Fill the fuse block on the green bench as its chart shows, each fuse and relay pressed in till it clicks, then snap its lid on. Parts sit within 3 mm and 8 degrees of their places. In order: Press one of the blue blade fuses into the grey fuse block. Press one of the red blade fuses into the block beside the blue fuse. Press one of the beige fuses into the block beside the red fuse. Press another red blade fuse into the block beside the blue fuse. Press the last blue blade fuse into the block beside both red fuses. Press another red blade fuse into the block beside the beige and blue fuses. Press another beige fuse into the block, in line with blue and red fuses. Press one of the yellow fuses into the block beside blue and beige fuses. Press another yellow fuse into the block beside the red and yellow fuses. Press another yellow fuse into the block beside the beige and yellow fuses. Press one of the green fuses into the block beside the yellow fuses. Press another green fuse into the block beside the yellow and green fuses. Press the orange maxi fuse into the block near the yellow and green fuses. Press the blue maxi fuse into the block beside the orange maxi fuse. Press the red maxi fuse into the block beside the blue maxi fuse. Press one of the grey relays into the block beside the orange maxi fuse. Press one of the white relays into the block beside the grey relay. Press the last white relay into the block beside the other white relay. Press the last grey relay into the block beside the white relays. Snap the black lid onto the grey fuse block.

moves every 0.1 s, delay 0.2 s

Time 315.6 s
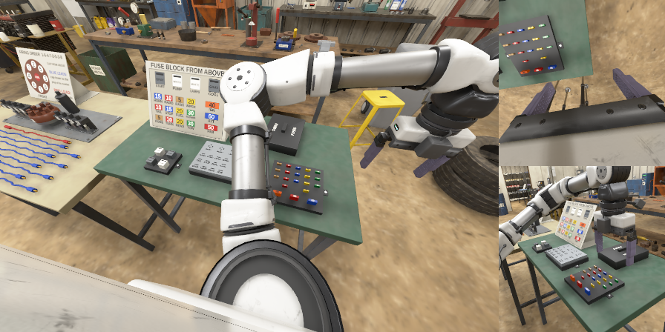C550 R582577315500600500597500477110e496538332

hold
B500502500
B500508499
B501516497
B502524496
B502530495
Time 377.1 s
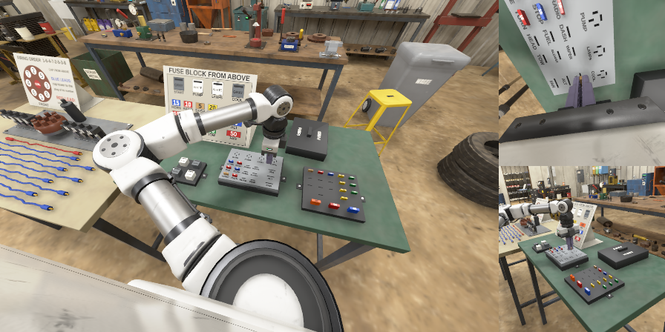C550 R509612353501600501524499597004e430562305

R475516504
R488516503
R496511501
R500505500
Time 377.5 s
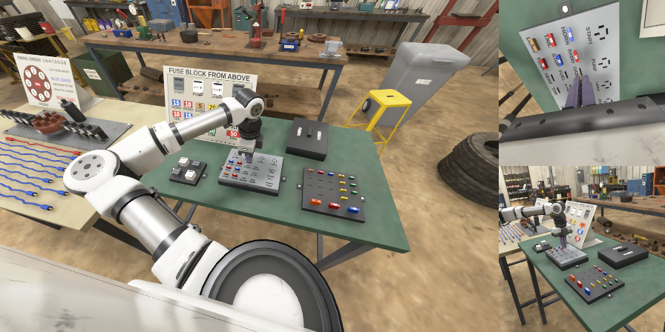C550 R495617356500600500524500597004e425565298

hold
R501500500
hold
hold
hold
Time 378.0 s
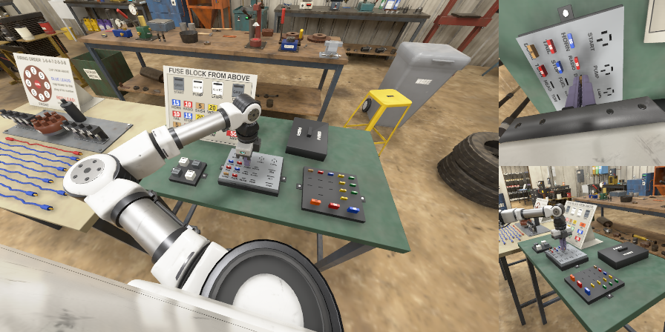C550 R495619356500600501524499597004e425566298

hold
R500501500
R501502500
R501503499
R500505499
R500507500
R500509500
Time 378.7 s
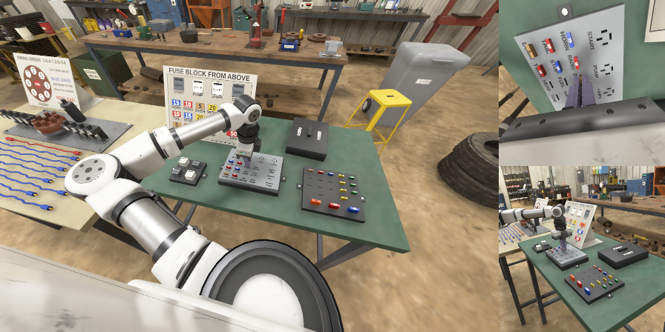C550 R495620356500600501524499597004e425566298

R500511500
R500511500
R500508500
R500503500
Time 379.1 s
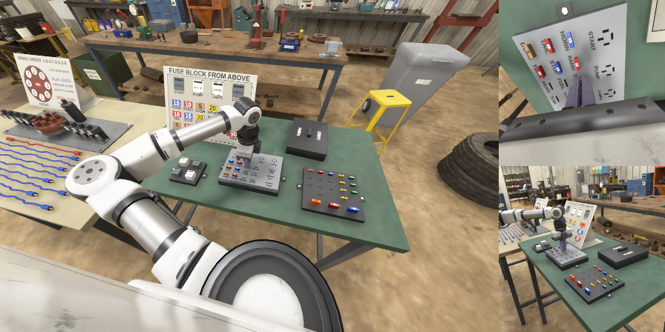C550 R495622356500600501524499597004e425567299

R500500500
hold
hold
R500500500500500500516
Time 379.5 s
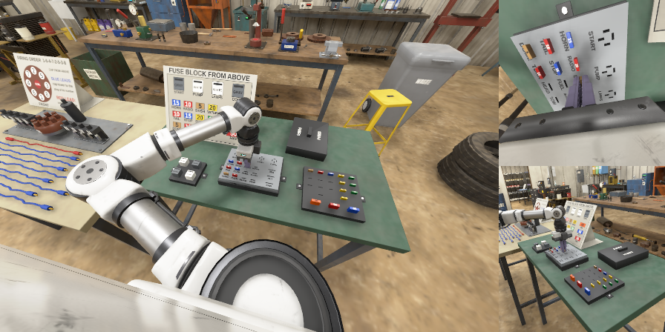C550 R495622356500600500524500597004e425567298

hold
hold
hold
hold
hold
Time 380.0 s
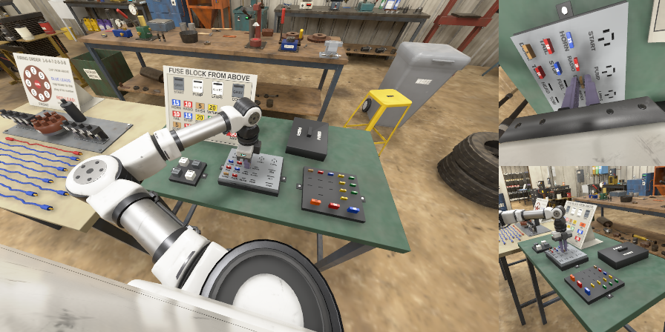C550 R495622356500600500524500597020e425567299

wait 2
R500493500
R502487500
R514484496
R528485492
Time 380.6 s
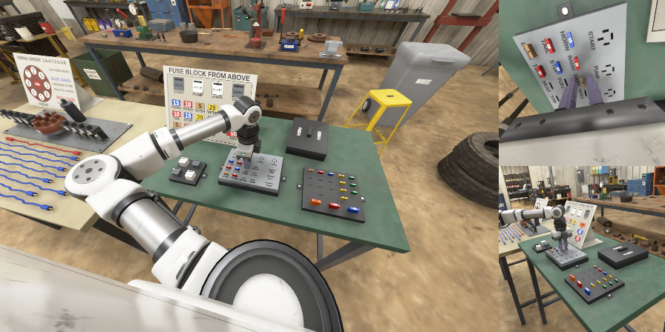C550 R495619356500600500524500597020e425566299

R539490488
R546496486
R549499486e525498529
R550500485
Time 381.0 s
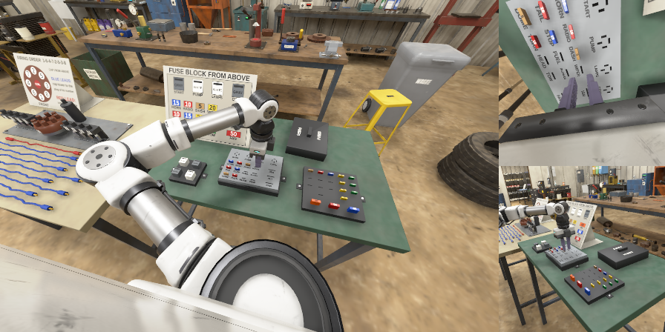C550 R511615351500600501524500597020e432562307

R550500485
R550500485
R550500485
R549500485
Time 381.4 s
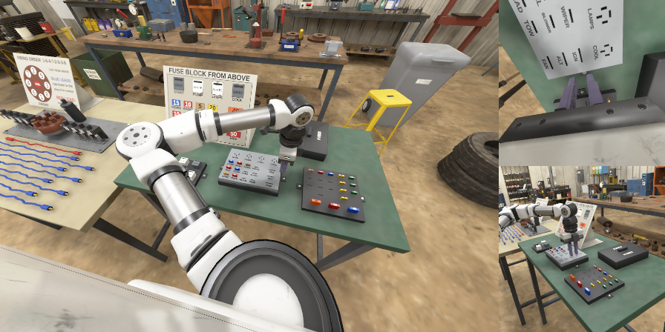C550 R532615345500600500524500597020e446560320

R549500485
R549500486
R549500486
R550500485
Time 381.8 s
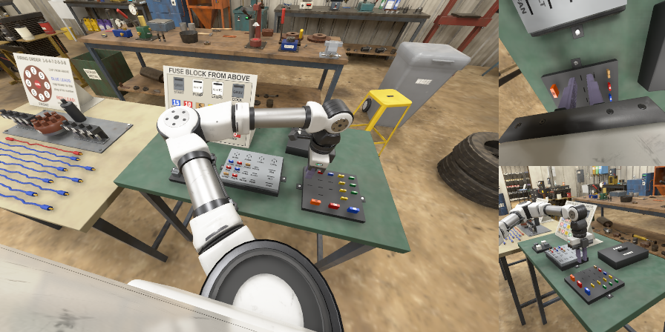C550 R554615338500600500524500597020e464558330

R549503485
R546507486
R536513490e536508508
R523518494e522514506
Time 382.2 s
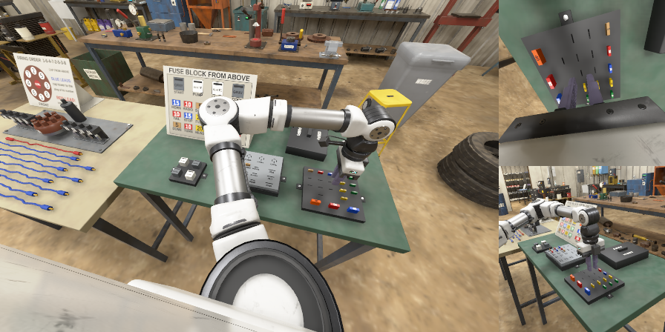C550 R574616332500600500524500597020e485557337

R510517497e510510503
R503511499e502504501
R500506500e500502500
Re500501500
